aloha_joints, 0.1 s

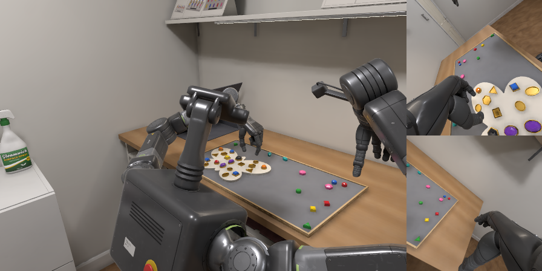R joints 151 60 -68 110 -80 112 -128, 436 -275 245, 0 0 -100, 100 0 0, 96, tips 15 -12 123, 21 106 124, 4 106 125, -13 107 122, -28 104 102. L joints 120 50 -74 84 119 -85 -40, 579 208 78, 0 0 -100, -17 99 0, 25, tips 15 -19 124, 15 -75 126, 6 -44 74, -10 -40 66, -21 -39 60. Torso joints 71. Base. Camera -215 -515 561, 57 73 -36, 77 -63 -6
[2.097, 0.864, -1.295, 1.464, 2.070, -1.489, -0.706, 0.26, 0.015, -0.019, 0.124, 0.015, -0.075, 0.126, 0.006, -0.044, 0.074, -0.010, -0.040, 0.066, -0.021, -0.039, 0.060, 2.628, 1.050, -1.192, 1.920, -1.404, 1.950, -2.237, 1.00, 0.015, -0.012, 0.123, 0.021, 0.106, 0.124, 0.004, 0.106, 0.125, -0.013, 0.107, 0.122, -0.028, 0.104, 0.102, 0.071, 0.000, 0.000, 0.000]

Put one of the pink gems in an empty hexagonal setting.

[2.137, 0.746, -1.366, 1.456, 1.982, -1.347, -0.495, 0.26, 0.015, -0.019, 0.124, 0.015, -0.075, 0.126, 0.006, -0.044, 0.074, -0.010, -0.040, 0.066, -0.021, -0.039, 0.059, 2.628, 1.051, -1.192, 1.921, -1.404, 1.950, -2.237, 1.00, 0.015, -0.012, 0.123, 0.021, 0.106, 0.124, 0.004, 0.106, 0.125, -0.013, 0.107, 0.122, -0.028, 0.104, 0.102, 0.071, 0.000, 0.000, 0.000]
